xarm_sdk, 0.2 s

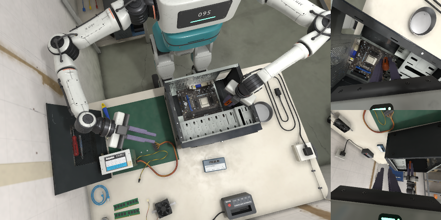R 531 -305 1020, 36 77 -53, -91 42 0, 16. L 434 105 852, 0 -6 -100, 79 61 -3, 20. Base. Camera 609 -260 1802, -22 5 -97, 25 97 -1
right.set_servo_cartesian([530.8, -305.1, 1019.5, 179.9, 58.2, -115.0])
right.set_gripper_position(104)
left.set_servo_cartesian([434.0, 104.9, 852.1, -178.0, 2.5, 127.7])
left.set_gripper_position(135)
base.move(0.0, 0.0, 0.0)

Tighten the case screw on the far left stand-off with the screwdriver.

right.set_servo_cartesian([530.9, -305.0, 1019.6, 179.9, 58.2, -115.0])
left.set_servo_cartesian([433.5, 105.3, 850.1, -178.2, 2.3, 127.4])
left.set_gripper_position(0)
base.move(0.0, -0.1, 0.0)
